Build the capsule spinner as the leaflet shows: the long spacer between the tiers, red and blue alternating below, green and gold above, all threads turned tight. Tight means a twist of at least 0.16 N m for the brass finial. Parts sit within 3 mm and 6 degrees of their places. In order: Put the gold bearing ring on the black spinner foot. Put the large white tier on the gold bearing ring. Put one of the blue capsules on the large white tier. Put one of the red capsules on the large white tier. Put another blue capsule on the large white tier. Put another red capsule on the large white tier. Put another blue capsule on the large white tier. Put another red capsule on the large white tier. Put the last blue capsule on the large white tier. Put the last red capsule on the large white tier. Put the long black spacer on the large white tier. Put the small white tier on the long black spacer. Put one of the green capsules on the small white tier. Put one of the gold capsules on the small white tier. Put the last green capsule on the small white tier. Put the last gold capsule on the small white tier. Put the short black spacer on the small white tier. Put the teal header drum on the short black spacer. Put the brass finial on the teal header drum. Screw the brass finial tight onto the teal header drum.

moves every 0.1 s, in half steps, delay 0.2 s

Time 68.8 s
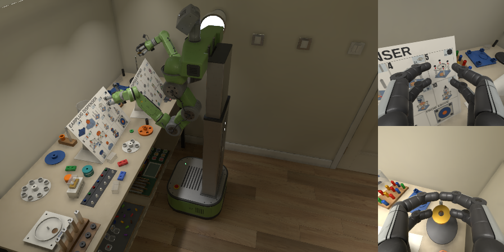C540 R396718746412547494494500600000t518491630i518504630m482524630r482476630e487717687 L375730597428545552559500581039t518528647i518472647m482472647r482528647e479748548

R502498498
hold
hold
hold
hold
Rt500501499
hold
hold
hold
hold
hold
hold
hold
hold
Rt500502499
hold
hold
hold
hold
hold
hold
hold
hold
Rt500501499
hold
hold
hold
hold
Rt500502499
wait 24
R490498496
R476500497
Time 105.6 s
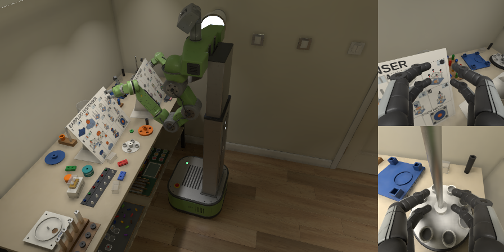C540 R392769746421561500501501600042t518471647i518529647m482529647r482472646e486735683 L377721602429545554560500580039t518528647i518472647m482472647r482528647e476745552

R550442498
R540428496t500505500i500495500m500495500r500505500 Lt500495500i500505500m500505500r500495500
R522414497500498500500 Lt500496499i500505499m500505499r500495499
R506402498t500505500i500495500m500495500 Lt500491497i500514496m500514496r500486496
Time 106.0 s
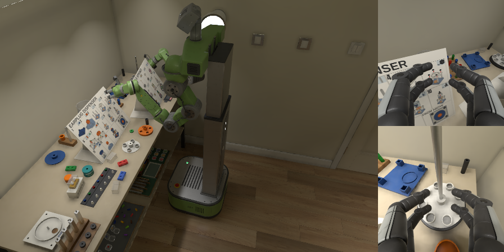C540 R401758746421561500501501600040t518472647i518528647m482528647r482472646e491734682 L377721602429545554560500580030t518523647i518477646m482477646r482523647e476745552

R498394498t500501500i500499500m500498500r500501500 Lt500498499i500503499m500503499r500497499
R498392496500498500500t500507498i500490497m500490497r500510497 Lt500502501i500497501m500497501r500503501
R498392494500496500500t500502500i500498500m500498500r500502500
R498396492t500505499i500494499m500494499r500506499
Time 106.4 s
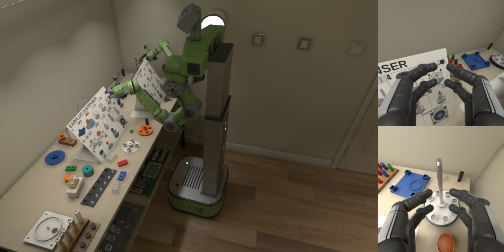C540 R401737746421561500500501600030t518477646i518523646m482523646r482477646e489727685 L377721602429545554560500580020t518519645i518483645m482483645r482517645e476745552

R497404482t500498501i500503502m500503502r500497502
R496420462500498498500i500502501m500502501r500498501
R495442434500496498500
R494460412500494500500
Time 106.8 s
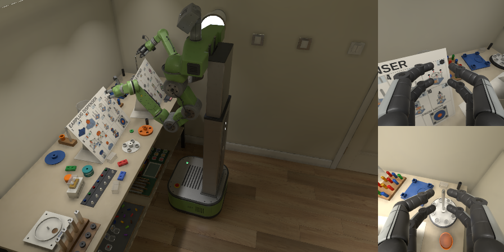C540 R401718742421562499499500600026t518479646i518521647m482520647r482479646e487718687 L377721602429545554560500580028t518522646i518478646m482478646r482522646e476745552

R494468400
R494472398500496500500
R494474396500494498500
R494476398
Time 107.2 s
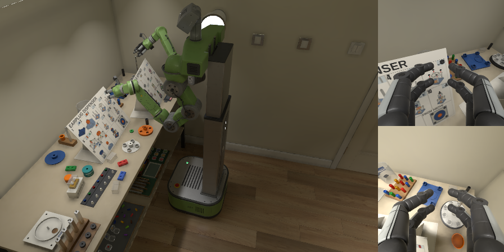C540 R399711723421562497496500600027t518478647i518522647m482521647r482478647e487718677 L377721602429545554560500580028t518522646i518478646m482478646r482522646e476745552

R496476400500494500500
R496478412
R497484434500496500500
R498490460
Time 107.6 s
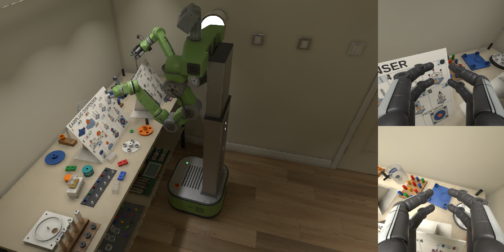C540 R398706703422562495493499600028t518478647i518522647m482521647r482478647e489719668 L377721601429545554560500580028t518522646i518478646m482478646r482522646e476745552

hold
hold
hold
hold
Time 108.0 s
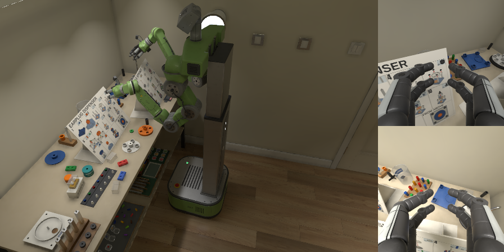C540 R398705698422562494492499600028t518478647i518522647m482521647r482478647e489719666 L377721601429545554560500580028t518522646i518478646m482478646r482522646e476745552

hold
hold
B499501506
B497502517
B495504531
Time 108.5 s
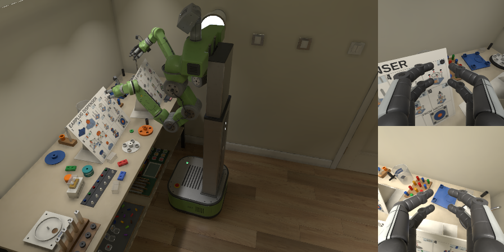C540 R397705698422562494492500600028t518478647i518522647m482521647r482478647e489719665 L377721601429545553560500580028t518522646i518478646m482478646r482522646e476745552

B494506543
B492507553
B490508562
R502498496 B489509570
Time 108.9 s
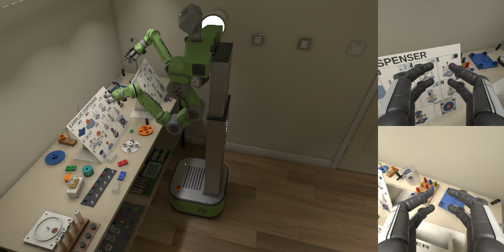C540 R388705681423562485480500598028t518478647i518522647m482521647r482478647e482719659 L378721582423545545550500586028t518522647i518478646m482478646r482522646e483745544

B488510576
B487511580
B487511582
B488510581
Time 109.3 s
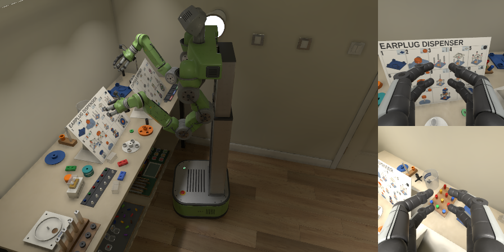C540 R375705646428562469460500592028t518478647i518522647m482521647r482478647e472719644 L387721547415545528531500595028t518522646i518478646m482478646r482522646e497745533

B488510578
B488510573
B490509565
B491507557
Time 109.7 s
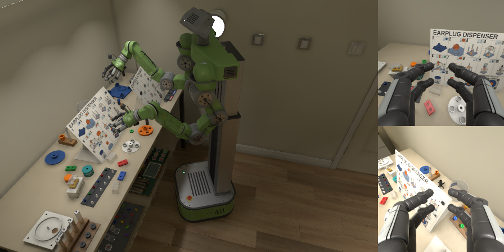C540 R370705607437562454441500580028t518478647i518522647m482521647r482478647e465719627 L404721513411545508509500600028t518522647i518478646m482478646r482522646e514745524

B493506547
B495505535
B497503522
B498501510
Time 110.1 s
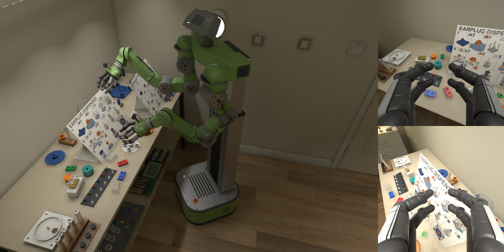C540 R372705582444562445430499571028t518478647i518522647m482521647r482478647e462719616 L418721494411545496495500600028t518522646i518478646m482478646r482522646e525745520

B501499508
B503498516
B506496530
B508494542
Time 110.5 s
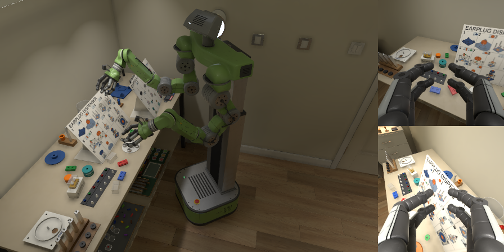C540 R371705577446562443427500569028t518478647i518522647m482521647r482478647e461719613 L421721491411545492491500600028t518522647i518478646m482478646r482522646e527745520

B510492553
B512492562
B514491570
B515490576
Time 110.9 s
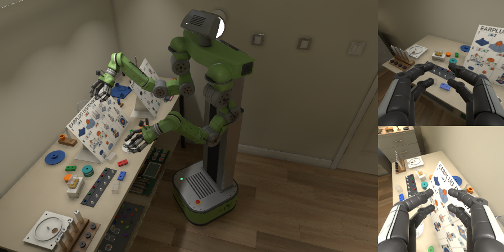C540 R368705554455562436418500557028t518478647i518522647m482521647r482478647e451719603 L429721476413545479477500597028t518522647i518478646m482478646r482522646e531745521

B515490580
B515490581
B515490580
B515490577
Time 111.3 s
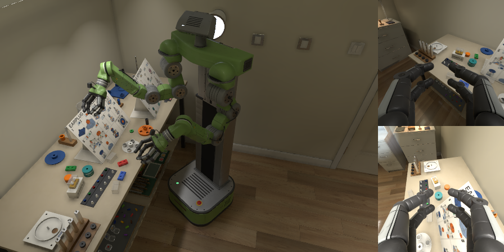C540 R370705519470562427407500538028t518478647i518522647m482521647r482478647e440719586 L447721456420545460456500590028t518522647i518478646m482478646r482522646e536745523

B514490572
B512491565
B510493556
B509494545
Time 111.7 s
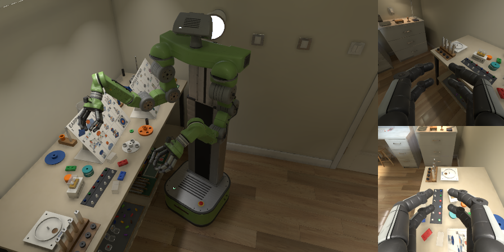C540 R379705487486562423402500518028t518478647i518522647m482521647r482478647e434719567 L467721442430545445438500578028t518522647i518478646m482478646r482522646e540745526

B506495533
B504497521
hold
hold
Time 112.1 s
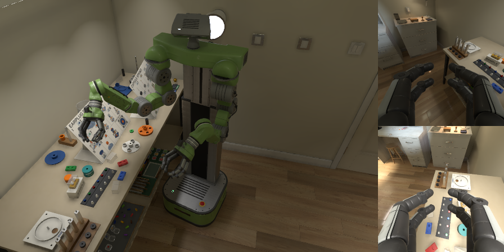C540 R386705472494562422400500507028t518478647i518522647m482521647r482478647e432719558 L478721437436545438430500572028t518522647i518478646m482478646r482522646e542745528

hold
hold
hold
hold
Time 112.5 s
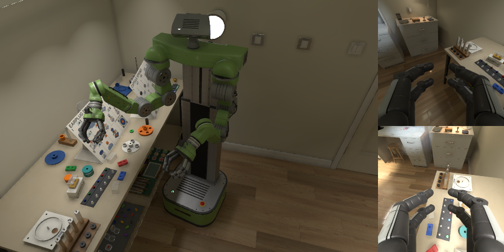C540 R386705472494562422400500507028t518478647i518522647m482521647r482478647e432719557 L479721437436545438430500571028t518522647i518478646m482478646r482522646e542745528

R502496502 L500496502
R502486502e500488500 L502486502e500488500
R502472502e500474500 L502474502e500474500
R502460502e500462500 L502462502e500462500
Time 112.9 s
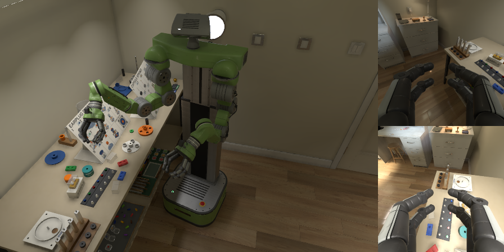C540 R386704472494562422400500507028t518478647i518522647m482521647r482478647e432718557 L478720437436545438430500571028t518522647i518478646m482478646r482522646e542744527

R503452504e498456498 L502452502e499456496
R500442502e495448497 L502442502e497450493
R500442502e497448496 L502444502e497450494
R500450502e500452500 L500452502e500454498
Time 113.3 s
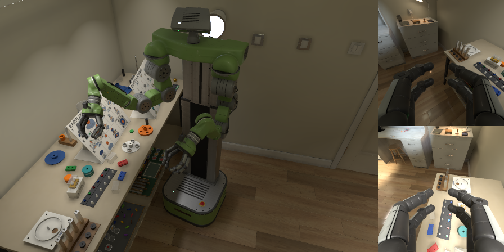C540 R386694472494562422400500507028t518478647i518522647m482521647r482478647e431709557 L479710437436545438430500571028t518522647i518478646m482478646r482522646e542735527

R502456502e500456500 L500456502e500456500
R502456502e500456500 L502454502e500456500
R502454502e500456500 L502454502e500454500
R502454502e500456500 L502454502e500454500
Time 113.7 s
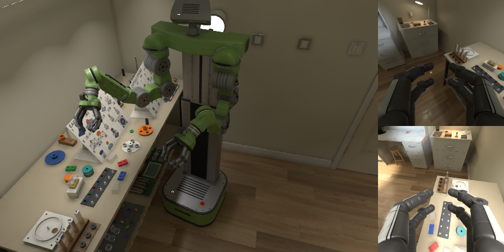C540 R386685472494562422400500507028t518478647i518522647m482521647r482478647e431699557 L479701437436545438430500571028t518522647i518478646m482478646r482522646e542725527

R502454502e500456500 L500456502e500456500
R502454502e500456500 L502454502e500456498
R500456502e500456500 L502456502e500456500
R500454502e500456500 L502454502e500456500
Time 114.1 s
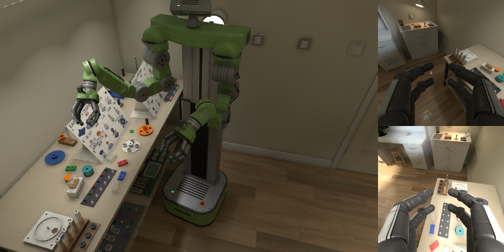C540 R386675472494562422400500507028t518478647i518522647m482521647r482478647e431690557 L479691437436545438430500571028t518522647i518478646m482478646r482522646e542716527

R503454504e500456500 L500454502e500456500
R503454504e500456500 L500454502e500456498
R502460502e500460500 L502460502e500458502
R502470502e502466502 L502470502e503464506
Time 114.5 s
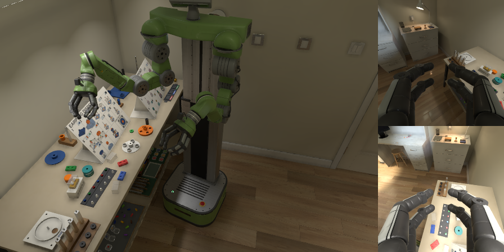C540 R386666472494562422400500507028t518478647i518522647m482521647r482478647e431681557 L478682437436545438430500571028t518522647i518478646m482478646r482522646e542707527

R502482502e502480502 L502482502e503478506
hold
hold
hold
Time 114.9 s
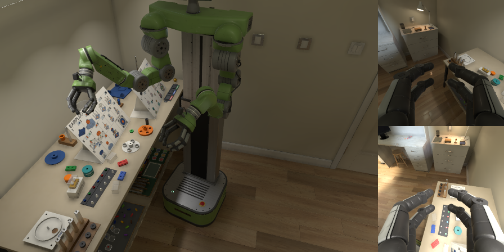C540 R386662472494562422400500507028t518478647i518522647m482521647r482478647e432676558 L479678437436545438430500571028t518522647i518478646m482478646r482522646e542702528

hold
hold
R493504516 L505498493506498497500
R484512534502498500500e487516507 L508496480511496494500e493490485
R470522555504496501500e478526512 L513494461520492490500e477464443
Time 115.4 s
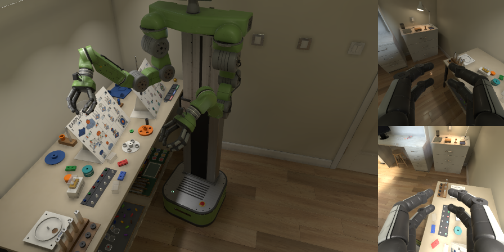C540 R386662472494562422400500507028t518478647i518522647m482521647r482478647e432676558 L479678437436546438430500571028t518522647i518478646m482478646r482522646e542701527

R457532571504494501500e478524525 L516492446528488485500e468454419
R448538581506494501500 L521492439531486482500
R447540586506494501500 L526498444531486484500
R450540587506494501500 L545512461526486487500
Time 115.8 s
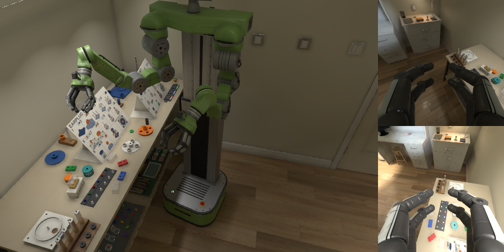C540 R378667484496564423400499504028t518478647i518522647m482521647r482478647e428681563 L481678428445560442425495566028t518522647i518478646m482478646r482522646e537692513

R452538589506494501500 L565526477520488488500
R454536588507494503500 L582542492517490491500
R453536586507494503500 L590550501515490491500
R451536585507494503500 L594554502513490491500
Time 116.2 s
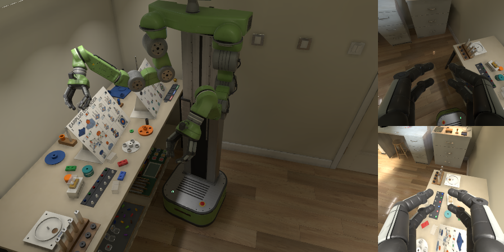C540 R367676502499567425400498500028t518478647i518522647m482521647r482478647e426681569 L491682420456574450419491558028t518522647i518478646m482478646r482522646e538686507

R449538585506494501500 L592556501513490491500
R449538583506496501500 L590558501513490491500
R451540583506496501500 L590556501513490491500
R451538585507496503500 L592556503515490493500e519510502
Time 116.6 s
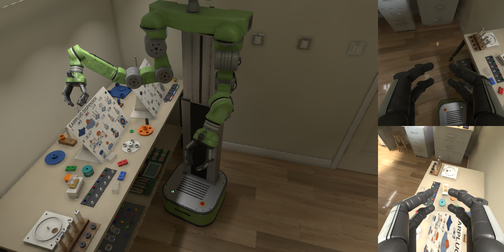C540 R357684519501569428400497495028t518478647i518522647m482521647r482478647e421679575 L511694420463581455415490552028t518522647i518478646m482478646r482522646e543689511

R452538587507494503500 L594556502515490493500e518512499
R451536585507494503500 L594554502513490491500
R451536585507496503500 L594554502513490491500
R451538585507496503500 L592556503513492491500
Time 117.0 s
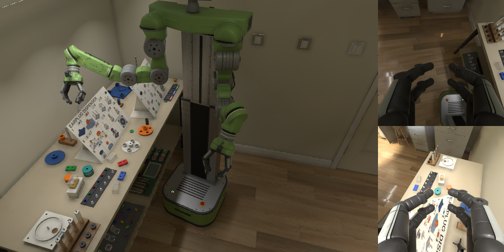C540 R346692537504572431400496491028t518478647i518522647m482521647r482478647e414677581 L530706421470587461411489545028t518522647i518478646m482478646r482522646e547691511

R451538585507496503500 L592556503513492491500
R453538584509494502500 L592556503515490491500
R459540585509494502500e459480532 L594556500515490491500
R473544585509492502500e470478532 L594558500513490491500
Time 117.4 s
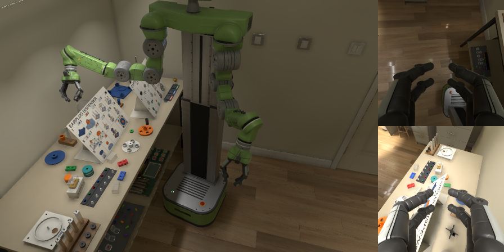C540 R336701554506575434401496487028t518478647i518522647m482521647r482478647e404674587 L549718421477592468408490538028t518522647i518478646m482478646r482522646e551692510

R488550584511490504500e481482530 L594556502513490491500
R500556586513488504500e489486527 L594556502513490491500
R508558586513486506500e491496526 L594556502513490491500e514504487
R510560586513486504500 L594556502513490491500
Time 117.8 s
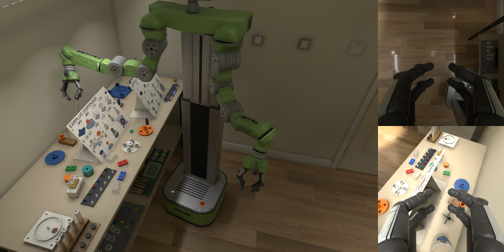C540 R330711572509578439402495479028t518478647i518522647m482521647r482478647e399670594 L568730422483596476405491531028t518522647i518478646m482478646r482522646e556693505

R510560586515486503500 L594556500513490491500
R510560584515484503500 L594556500513490491500
R512558583513484504500 L592556501512492489500
R521556586513486504500 L594556502512492489500
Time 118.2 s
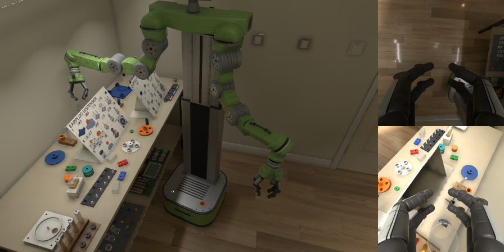C540 R332724590514583447405496469028t518478647i518522647m482521647r482478647e396672600 L587742422489598485403493524028t518522647i518478646m482478646r482522646e563693499

R529554586511488504500 L594556502512490489500
R539550586509490502500 L594556502511490492500
R545546585506492501500 L588554501511492492500
R549546584506492501500 L571542501509494492500
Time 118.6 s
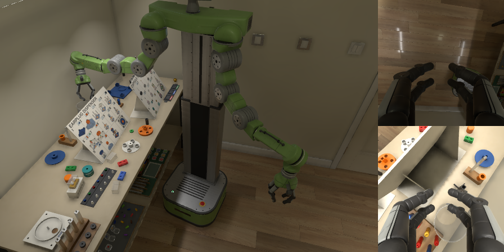C540 R336736607517587454409497459028t518478647i518522647m482521647r482478647e396676607 L606754423495600495402496517028t518522647i518478646m482478646r482522646e572691492

R548546582504492501500 L549528499505494493500
R549548576504492501500e512510518 L524512499e509510492
R549552564506490501500
R555558534506488501500
